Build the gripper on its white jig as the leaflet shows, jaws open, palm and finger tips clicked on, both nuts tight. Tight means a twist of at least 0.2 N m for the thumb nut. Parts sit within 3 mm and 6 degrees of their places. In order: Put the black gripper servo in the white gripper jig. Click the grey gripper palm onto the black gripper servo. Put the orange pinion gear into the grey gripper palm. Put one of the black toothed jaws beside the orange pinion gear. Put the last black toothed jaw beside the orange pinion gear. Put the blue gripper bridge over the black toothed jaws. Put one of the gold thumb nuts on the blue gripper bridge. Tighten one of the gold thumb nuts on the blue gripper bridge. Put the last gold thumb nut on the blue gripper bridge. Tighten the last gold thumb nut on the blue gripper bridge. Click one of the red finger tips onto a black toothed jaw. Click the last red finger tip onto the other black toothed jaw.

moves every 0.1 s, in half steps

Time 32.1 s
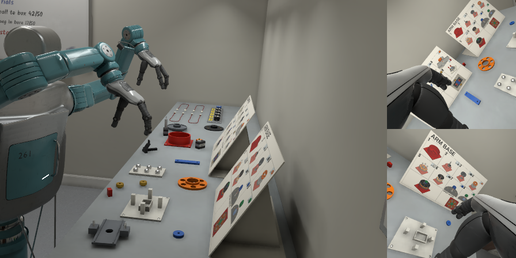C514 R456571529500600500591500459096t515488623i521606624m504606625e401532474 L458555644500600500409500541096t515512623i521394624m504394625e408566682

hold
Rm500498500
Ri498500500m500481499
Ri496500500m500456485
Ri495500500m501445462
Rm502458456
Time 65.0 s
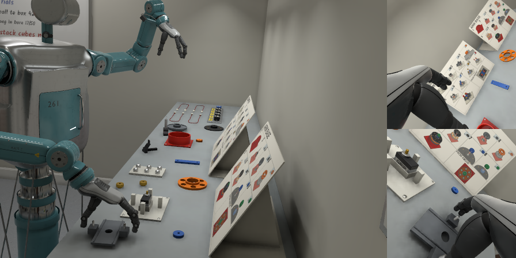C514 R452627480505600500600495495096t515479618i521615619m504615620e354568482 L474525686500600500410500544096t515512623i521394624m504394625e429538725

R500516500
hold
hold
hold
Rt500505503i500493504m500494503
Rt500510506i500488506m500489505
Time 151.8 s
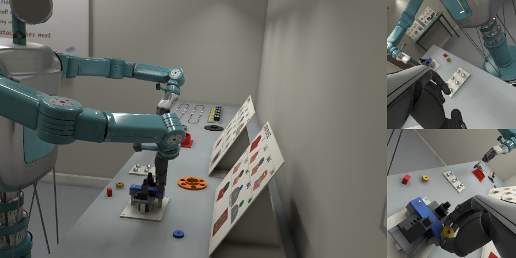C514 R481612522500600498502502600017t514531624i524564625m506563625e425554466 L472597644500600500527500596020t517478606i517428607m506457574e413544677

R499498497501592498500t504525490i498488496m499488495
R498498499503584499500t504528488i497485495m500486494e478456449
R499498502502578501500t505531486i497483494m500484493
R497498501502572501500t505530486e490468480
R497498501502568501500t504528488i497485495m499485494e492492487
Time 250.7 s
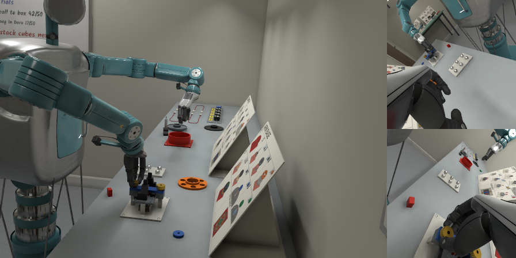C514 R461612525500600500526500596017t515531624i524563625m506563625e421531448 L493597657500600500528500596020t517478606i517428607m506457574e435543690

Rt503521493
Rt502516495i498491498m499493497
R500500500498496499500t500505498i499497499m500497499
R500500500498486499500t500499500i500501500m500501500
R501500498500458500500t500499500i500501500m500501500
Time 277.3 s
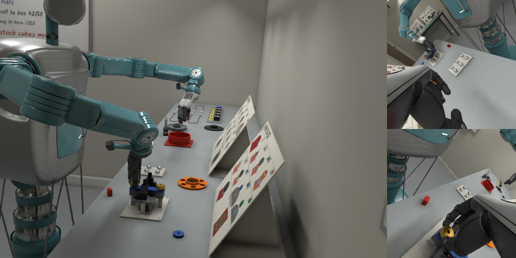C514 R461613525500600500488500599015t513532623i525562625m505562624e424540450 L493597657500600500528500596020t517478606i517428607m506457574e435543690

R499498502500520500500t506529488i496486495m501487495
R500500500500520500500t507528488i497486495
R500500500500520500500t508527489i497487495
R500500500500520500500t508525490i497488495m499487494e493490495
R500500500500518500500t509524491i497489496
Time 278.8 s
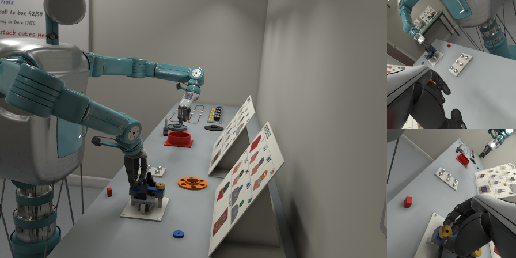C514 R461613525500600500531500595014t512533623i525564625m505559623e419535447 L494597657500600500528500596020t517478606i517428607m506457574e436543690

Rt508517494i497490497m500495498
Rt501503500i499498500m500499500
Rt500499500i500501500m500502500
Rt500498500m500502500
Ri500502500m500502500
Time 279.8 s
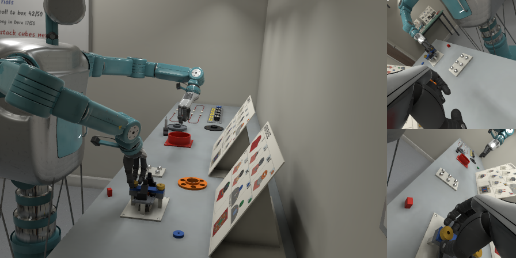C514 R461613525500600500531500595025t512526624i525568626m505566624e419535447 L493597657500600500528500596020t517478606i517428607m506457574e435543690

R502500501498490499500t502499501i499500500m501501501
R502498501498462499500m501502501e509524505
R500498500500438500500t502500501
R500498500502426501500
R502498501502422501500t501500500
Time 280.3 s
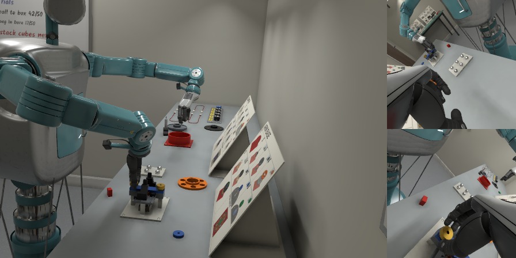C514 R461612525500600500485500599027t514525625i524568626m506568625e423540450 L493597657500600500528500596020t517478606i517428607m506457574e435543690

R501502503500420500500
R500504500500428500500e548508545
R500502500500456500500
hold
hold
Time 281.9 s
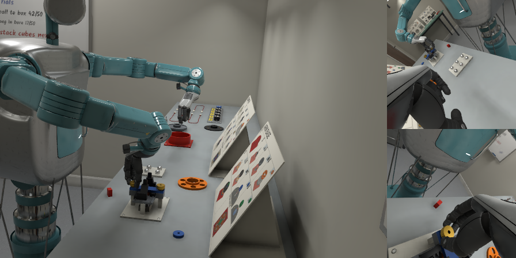C514 R461613525500600500452500588016t513532623i525562625m506563625e430543456 L494597657500600500528500596020t517478606i517428607m506457574e435543690

R498498499500522500500m500488495
R500498500500524500500t507528489i496486495m499486494
R499500502500522500500t508530487i497485494m499484493
R500498500500520500500t509533485i497483494m499483492
R500498500500520500500t510532486i497484494
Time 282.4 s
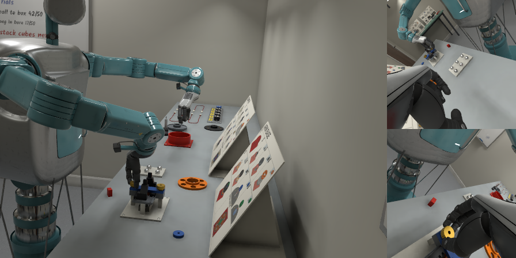C514 R461613525500600500470500595016t511532623i525561625m506564625e427542453 L493597657500600500528500596020t517478606i517428607m506457574e435543690

R500498500500520500500t511532486
R500498500500520500500t512531487m499484493
R500498500500520500500t513530488i496486495
R500498500500520500500t513529488m499485493e492488493
R498500499500518500500t513527489m499487494
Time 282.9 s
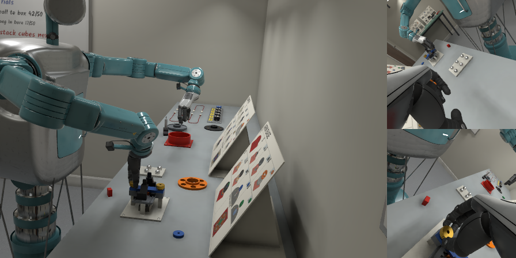C514 R461613525500600500487500599015t510532623i525562625m507562624e424541450 L494597657500600500528500596020t517478606i517428607m506457574e435543690

R497498501500512500500t513525490i496486494m499489495
Rt514524491i496486495m499490496
Rt514523491i497487495
Rt514524491i497486495
Rt510519494i498489497m500492497
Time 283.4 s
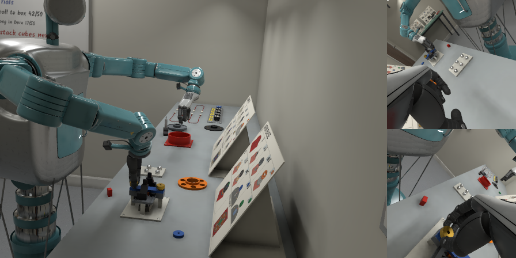C514 R461613525500600500492500600016t517531624i524563625m506562625e423540450 L494597657500600500528500596020t517478606i517428607m506457574e435543690

Rt498507498i499497499m500497499
Rt494500500i500501500m500500499
Rt495500500i500502500m500501500
R500500500t496499499i500502500m500501499
Rt498499499i500503500m500502500
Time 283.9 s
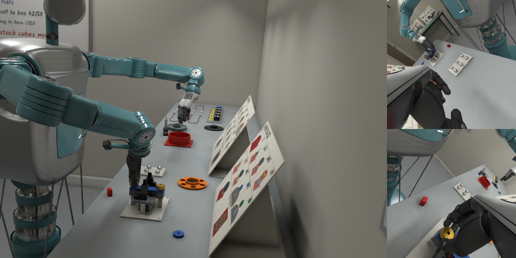C514 R460613525500600500492500600021t512528624i524565625m506564625e423540450 L493597657500600500528500596020t517478606i517428607m506457574e435543690

Rt499497499i500504500m500504500
Ri500503500
R500500500500496500500t500497500m500501500
R501500498500476500500t502499501
R501500498500458500500t503500501m500500501
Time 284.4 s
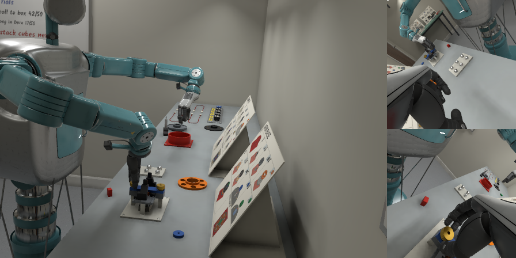C514 R461613525500600500486500599028t511525624i524568625m506567625e424541450 L493597657500600500528500596020t517478606i517428607m506457574e435543690

R500502500500468500500t503500501
R499502502500488500500t502500500
Rt502500500
hold
Rt501503500i500497500m500497500
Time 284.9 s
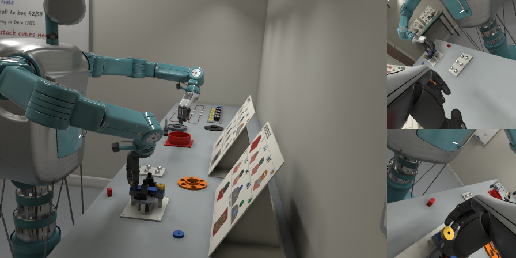C514 R460613525500600500471500596028t515525624i524568625m506568626e426542452 L494597657500600500528500596020t517478606i517428607m506457574e435543690

R502498501t500505500i500495500m500494500
hold
Rt500504500i500495500m500495500
Rt501507498i499497499m500496498
Rt502523492i498490496m500489494
R500500500500502500500t504536484i497484494m499483491
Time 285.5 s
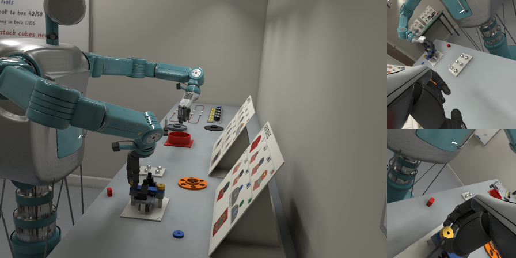C514 R461613525500600500472500596018t516529624i524563625m506563625e426542453 L494597657500600500528500596020t517478606i517428607m506457574e435543690

R500498500500504500500i497484494
R500498500500506500500t502526490i498488496m500488495
R499498502500514500500t502525490
R499500502500520500500
R500500500500522500500t502524491i498489496
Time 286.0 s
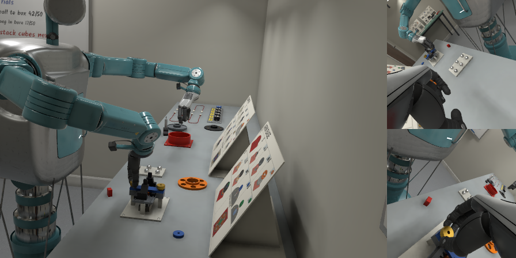C514 R461613525500600500481500598016t515531624i524563625m506563625e425542451 L494597657500600500528500596020t517478606i517428607m506457574e435543690

R500498500500524500500e487488489
R500498500500522500500t504522492i498490497m499489495
R500500500498520499500t505523492m499488495
R500500500498520499500t506525490i498489496m499486493
R500500500500520500500t507528488i497487495m499484492
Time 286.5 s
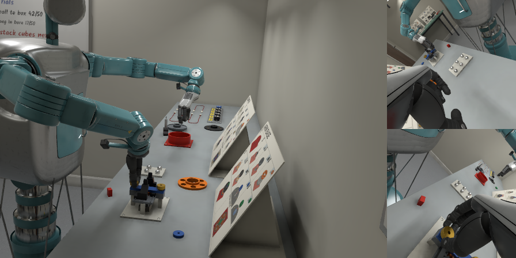C514 R461613525500600499501501600016t512531624i524562625m506563625e422539449 L493597657500600500528500596020t517478606i517428607m506457574e435543690

R500500500500520500500t508529488
R500498500500518500500t509529488
R502498501501520498500t511530487i497487495m499483492
R502500501500518500500
R503498499500512500500
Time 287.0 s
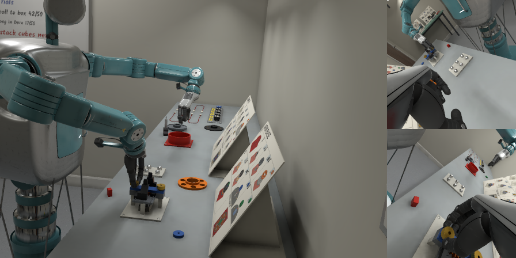C514 R460613525500600500517500598015t510532623i524561624m505564625e420538447 L493597657500600500528500596020t517478606i517428607m506457574e435543690

Re500490500
hold
Rt513529488
R500500500t510522492i498491497m501488495
Rt504508498i499497499m500496498
Rt500499500i500501500m500501500
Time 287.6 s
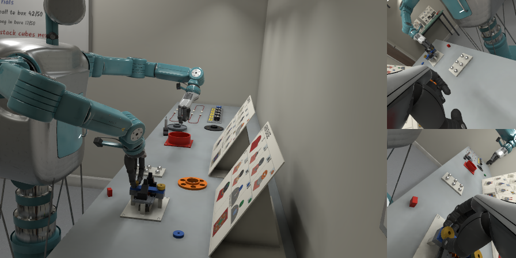C514 R460613525500600500519500598017t510531623i524562625m505564625e420537447 L494597657500600500528500596020t517478606i517428607m506457574e435543690

Rt500499500i500501500m499501500
Rt501499500i500502500m500501500
Rt501499500i500502500m500502500
Rt501497500i500503500m500503500
Ri500503500
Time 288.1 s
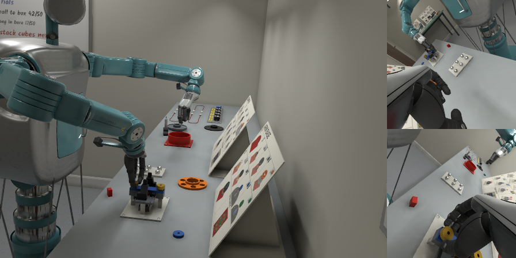C514 R460612525500600500519500598024t510527624i524566625m505567625e420537447 L494597657500600500528500596020t517478606i517428607m506457574e435543690

R500500500i500502500m500501500
Rt502498500m501500500
R500496500t503499501m501500500
R500474500t504499501
R500448500i499501501m501500500
R500428500
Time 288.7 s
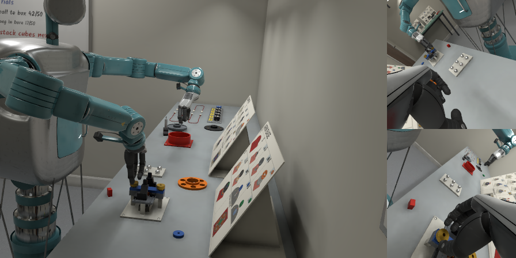C514 R461607525500600500520500598028t514525624i524568625m506568625e419535447 L494597657500600500528500596020t517478606i517428607m506457574e435543690

R500426500
R500452500
R499482502
R500498500
hold
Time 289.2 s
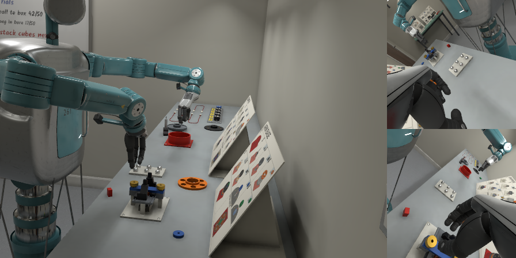C514 R460597525500600500519500598028t514525625i523568626m506568625e417531446 L493597657500600500528500596020t517478606i517428607m506457574e435543690

Rt501500500
Rt501496501i500506501m500497498
Rt500485502i498518502m499484486
Rt500473501i495529500m499478470
Rt500469498i494530497m499481459
Rt501477496i494520496m501491465
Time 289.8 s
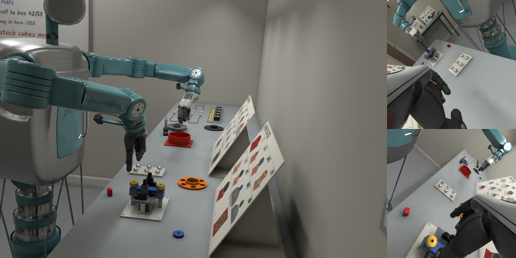C514 R460597525500600500520500598061t515496625i518601626m505544588e417531446 L494597657500600500528500596020t517478606i517428607m506457574e435543690

Rm501497483
Rm501499494
Rm500500496
hold
R497502503500498500500t499508502i499498501m500501498
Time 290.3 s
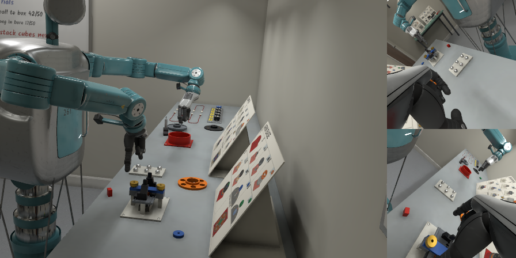C514 R460597525500600500519500598071t516488623i516606624m506543574e417531446 L494597657500600500528500596020t517478606i517428607m506457574e435543690

R484506515500484500500t499514502i499492502e511498506
R465514532500468500500t500517501i500489501e522502514
R446524549500450500500t500512500i500487501e536512524
R434532559500438500500t500510500i500489500e549522535
R437544556502440501500t500511500i500489500e552526540
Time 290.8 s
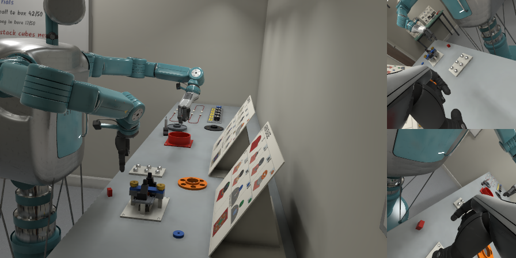C514 R448603536500600500480501598043t515508625i515589626m506544574e424534451 L493597657500600500528500596020t517478606i517428607m506457574e435543690

R450550546502448501500t500515500i500489500
R466554528500466500500i500489500
R483550513500484500500t500508500i500488500
R494530504500494500500t500502499i500495499
Rt501516496i502483496m500500497
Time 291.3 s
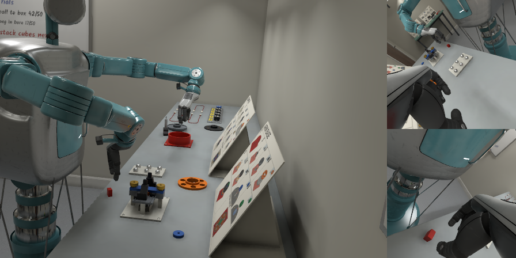C514 R442614541500600500459500591021t515522624i515573625m506544574e432541458 L494597657500600500528500596020t517478606i517428607m506457574e435543690

R500502500t500501500i500497500m500499500
Rt501511498i501488498m500500499
Rt500493502i499505502m500500502
hold
R496510501m500500501
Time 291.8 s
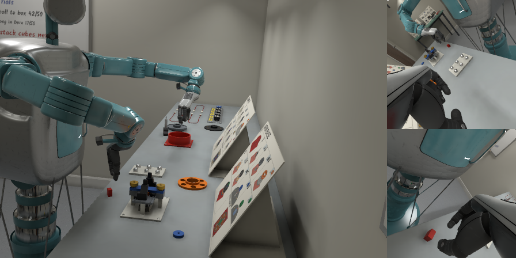C514 R442614541500600500459500591017t515524624i515569625m506543574e432541458 L494597657500600500528500596020t517478606i517428607m506457574e435543690

R485532501
R480548501
R487550502e505522508
R493542502e505518508
R497534501e504516506
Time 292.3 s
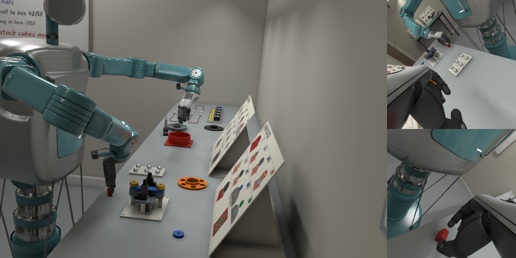C514 R439625542500600500459500591019t515523625i515570626m506543574e433546459 L494597657500600500528500596020t517478606i517428607m506457574e435543690

R498522499
R500510500
hold
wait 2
Rt500507500i500494500
Rt500513500i501488500
